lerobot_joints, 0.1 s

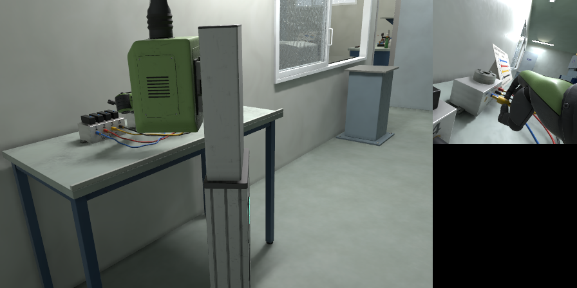R joints -13 67 104 -109 127, 334 -641 945, 10 -57 -81, -43 -76 48, 3, tips 17 33 107, 18 58 107, 6 45 63, -10 43 56. Torso joints 692. Base. Camera -193 937 1343, 11 -94 -32, -99 -10 -4
{"j1.pos": -13.4, "j2.pos": 67.0, "j3.pos": 104.0, "j4.pos": -109.1, "j5.pos": 126.6, "grip.pos": 3, "thumb_x.pos": 17.1, "thumb_y.pos": 33.1, "thumb_z.pos": 106.6, "index_x.pos": 18.4, "index_y.pos": 58.0, "index_z.pos": 107.1, "middle_x.pos": 6.5, "middle_y.pos": 44.5, "middle_z.pos": 63.0, "ring_x.pos": -10.0, "ring_y.pos": 42.9, "ring_z.pos": 55.8, "t1.pos": 691.9, "forward.pos": 0.0, "left.pos": 0.0, "turn_left.pos": 0.0}

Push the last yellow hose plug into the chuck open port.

{"j1.pos": -10.8, "j2.pos": 64.2, "j3.pos": 95.5, "j4.pos": -109.2, "j5.pos": 123.3, "grip.pos": 0, "thumb_x.pos": 18.1, "thumb_y.pos": 36.1, "thumb_z.pos": 104.9, "index_x.pos": 19.1, "index_y.pos": 53.2, "index_z.pos": 104.5, "middle_x.pos": 6.5, "middle_y.pos": 44.6, "middle_z.pos": 63.0, "ring_x.pos": -9.9, "ring_y.pos": 42.5, "ring_z.pos": 56.0, "t1.pos": 691.9, "forward.pos": 0.0, "left.pos": 0.0, "turn_left.pos": 0.0}
